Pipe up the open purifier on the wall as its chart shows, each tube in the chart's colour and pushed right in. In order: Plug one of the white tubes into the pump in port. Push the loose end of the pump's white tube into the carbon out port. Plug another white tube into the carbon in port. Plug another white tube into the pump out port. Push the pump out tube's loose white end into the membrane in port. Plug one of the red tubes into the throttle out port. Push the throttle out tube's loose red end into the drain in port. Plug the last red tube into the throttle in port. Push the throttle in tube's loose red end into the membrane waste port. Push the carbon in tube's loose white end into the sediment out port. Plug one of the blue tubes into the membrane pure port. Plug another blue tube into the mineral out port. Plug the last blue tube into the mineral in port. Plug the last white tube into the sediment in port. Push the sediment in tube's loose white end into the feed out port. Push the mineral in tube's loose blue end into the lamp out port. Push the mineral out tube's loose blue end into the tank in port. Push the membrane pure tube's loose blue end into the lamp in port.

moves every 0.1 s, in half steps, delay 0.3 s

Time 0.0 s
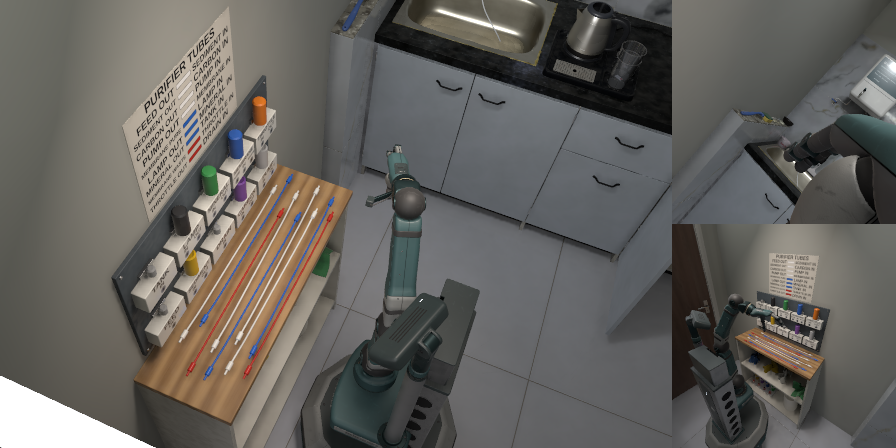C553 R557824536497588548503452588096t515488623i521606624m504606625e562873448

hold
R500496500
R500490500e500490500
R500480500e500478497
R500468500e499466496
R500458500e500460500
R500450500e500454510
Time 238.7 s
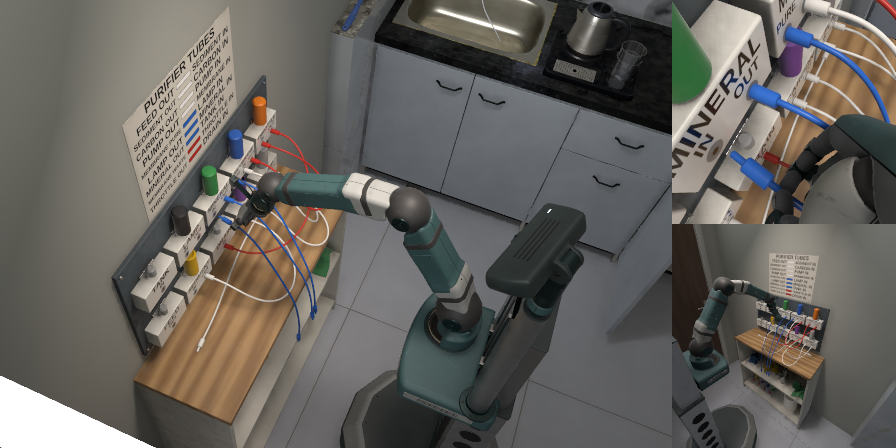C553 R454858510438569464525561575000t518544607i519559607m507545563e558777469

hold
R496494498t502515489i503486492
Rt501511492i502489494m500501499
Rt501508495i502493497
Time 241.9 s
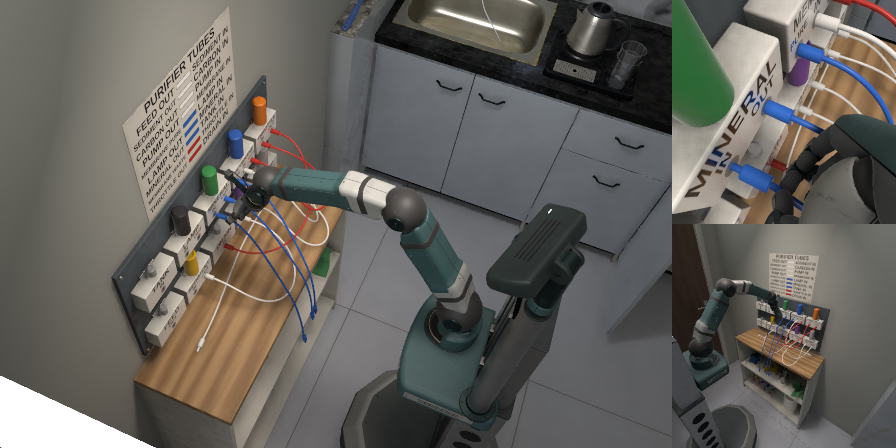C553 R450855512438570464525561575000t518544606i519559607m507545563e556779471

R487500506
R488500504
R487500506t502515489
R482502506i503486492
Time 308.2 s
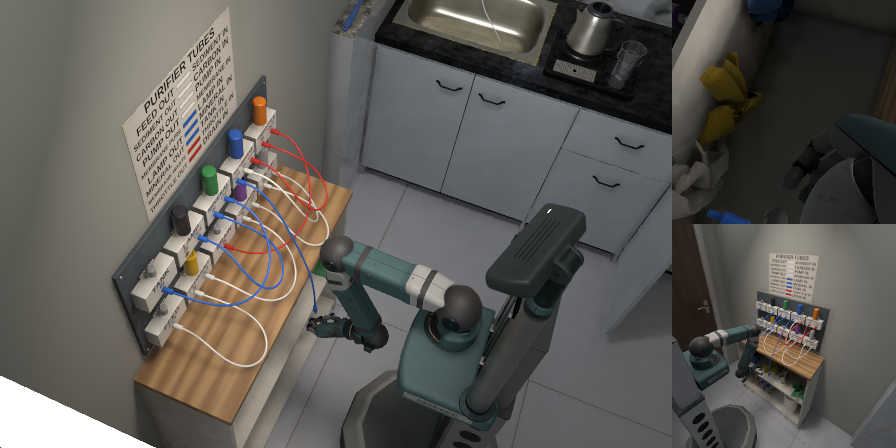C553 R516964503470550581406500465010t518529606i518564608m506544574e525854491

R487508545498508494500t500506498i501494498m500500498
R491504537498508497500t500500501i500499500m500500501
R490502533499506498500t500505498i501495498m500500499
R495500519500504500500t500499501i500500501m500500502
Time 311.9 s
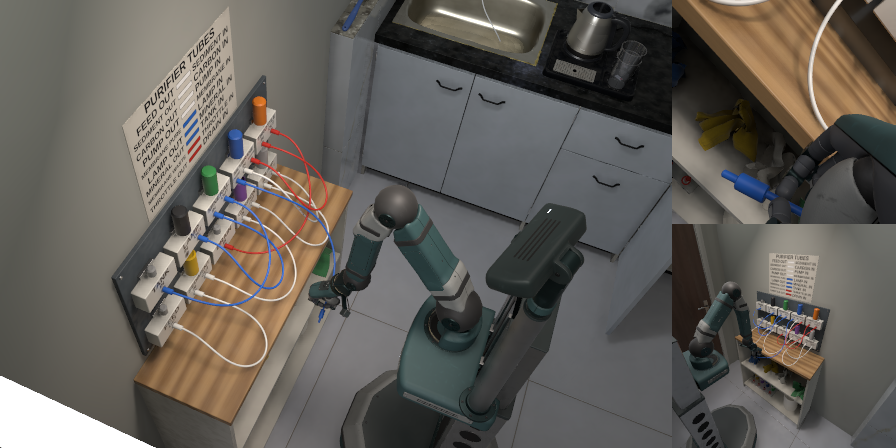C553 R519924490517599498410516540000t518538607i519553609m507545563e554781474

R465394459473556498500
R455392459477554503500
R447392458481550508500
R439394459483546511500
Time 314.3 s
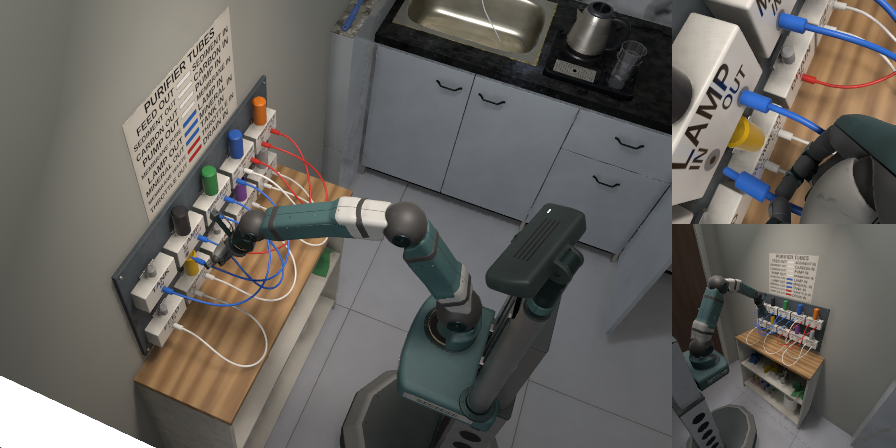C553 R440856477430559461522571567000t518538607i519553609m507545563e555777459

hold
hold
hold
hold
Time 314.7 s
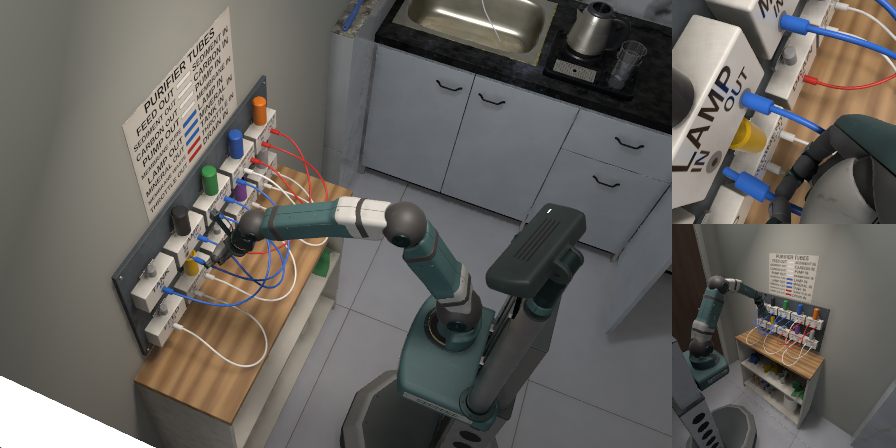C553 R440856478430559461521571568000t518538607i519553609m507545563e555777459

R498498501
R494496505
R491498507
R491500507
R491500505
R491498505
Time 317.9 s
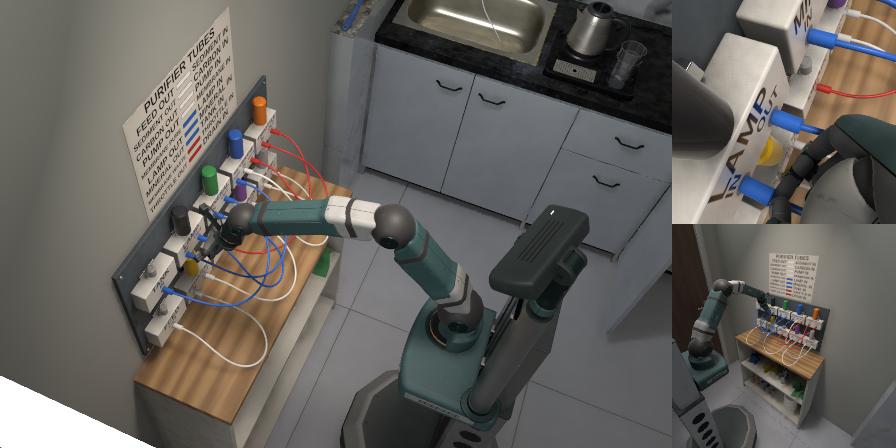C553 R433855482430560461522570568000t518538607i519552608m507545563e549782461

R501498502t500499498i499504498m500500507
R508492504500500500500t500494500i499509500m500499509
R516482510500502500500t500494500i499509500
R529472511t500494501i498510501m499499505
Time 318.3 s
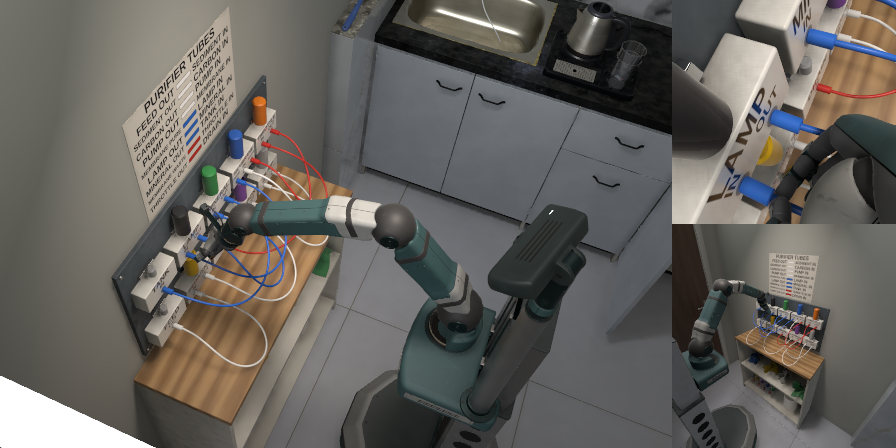C553 R434855482429559461522570568000t518538607i519553608m507545564e549781461

R546454497502498499500t499490501i498516500m499500502
R559438481503492498500i498515500m500500502
R565428467503488498500t500494500i499513499m500500501
R565428457506484498500i500502500
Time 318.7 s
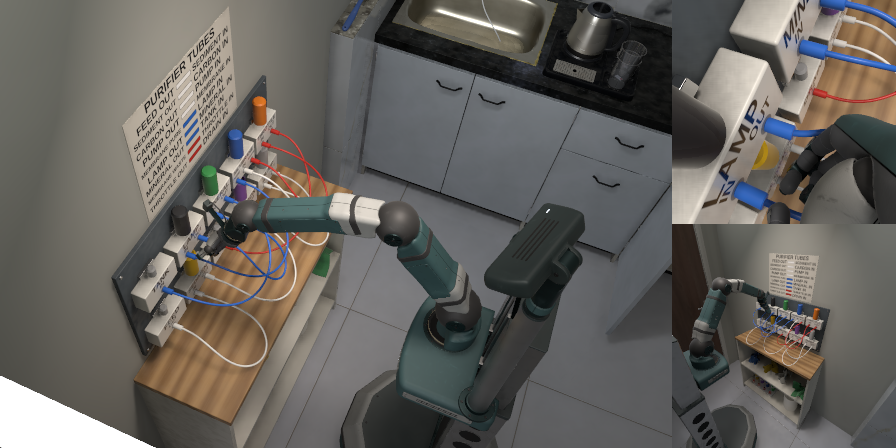C553 R436852483429559462522570568005t517533606i518561607m507544573e553778461

R564428452506482498500i500496501
R567426452506482498500i500494501
R566426451506484498500
R561432452503484498500
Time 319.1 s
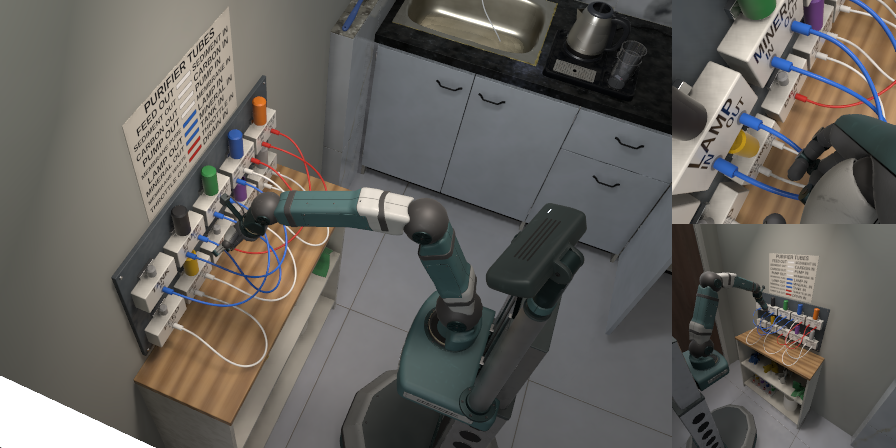C553 R450838477433561458517568572020t517525606i517576607m506544574e567770457

R539458469503490498500
R513484487
hold
hold
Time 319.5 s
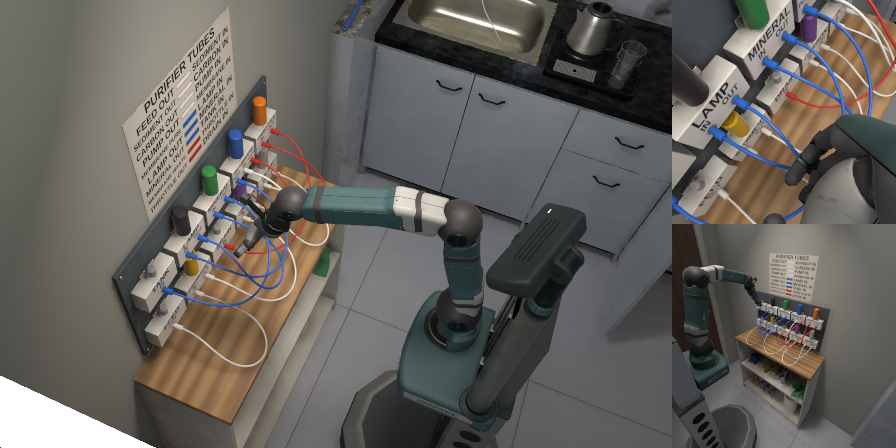C553 R464823467438563453509565576017t517524606i517570608m506544574e583765453

hold
hold
hold
hold
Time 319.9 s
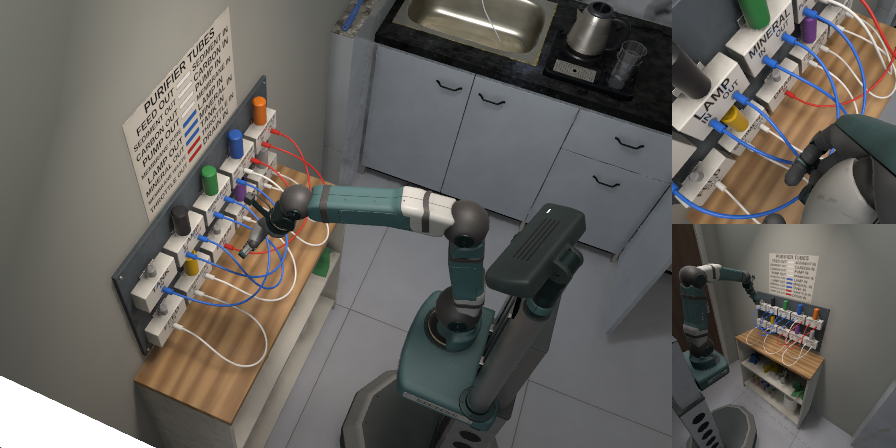C553 R465821465440564452507564576017t517524606i517570608m506544574e585765452

hold
hold
hold
hold
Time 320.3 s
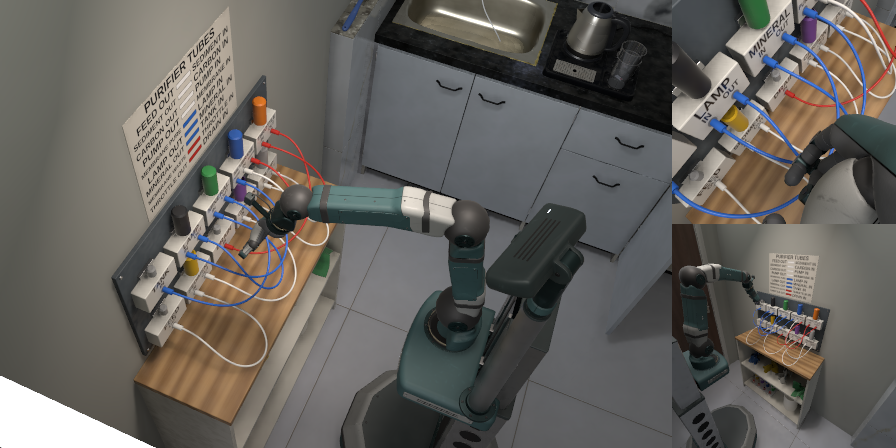C553 R465821465440564452507564576017t517524606i517570608m506544574e585765452

hold
hold
hold
hold
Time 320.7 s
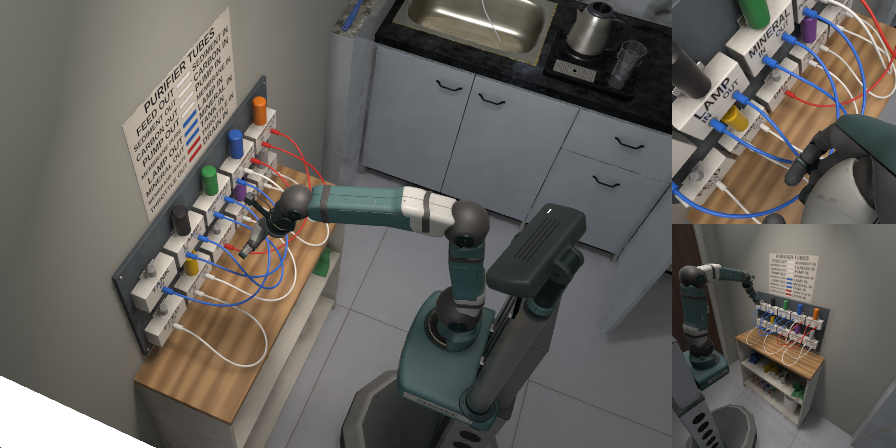C553 R465821465440564452507564576017t517524606i517570608m506544574e585765452

done
